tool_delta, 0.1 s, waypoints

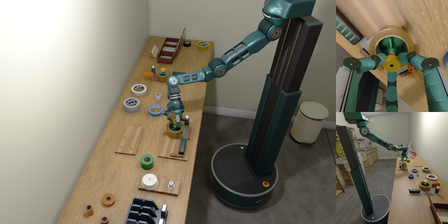R 54 1175 1270, 1 100 3, -24 -2 97, 26, tips 0 -20 152, 18 10 152, -19 11 152. Base. Camera 1290, 1 66 75, 100 -1 0

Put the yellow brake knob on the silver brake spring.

R500500508500500500486t500508497i489497495m510495496 B500500500
